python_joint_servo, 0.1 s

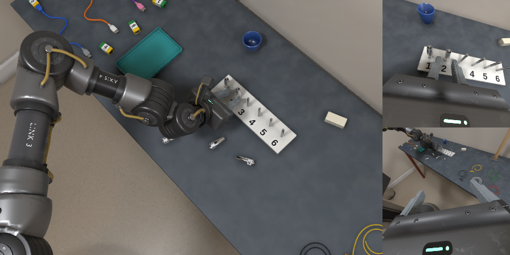R joints 82 34 -52 108 -65 20 -102, 498 -35 323, -4 86 -50, 100 8 5, 110. L joints 90 97 -122 112 -18 -50 -57, 411 700 41, 55 56 -62, 71 -71 -1, 27. Torso joints 660. Camera 444 253 1038, -13 34 -93, 99 5 -12
right.servo_j([1.423, 0.592, -0.902, 1.889, -1.137, 0.357, -1.775])
right.gripper.move(0.110)
left.servo_j([1.569, 1.690, -2.134, 1.950, -0.310, -0.877, -0.991])
left.gripper.move(0.027)
torso.move(0.660)

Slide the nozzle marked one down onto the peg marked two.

right.servo_j([1.423, 0.592, -0.902, 1.890, -1.137, 0.357, -1.774])
left.servo_j([1.601, 1.757, -2.041, 2.054, -0.482, -0.915, -0.934])
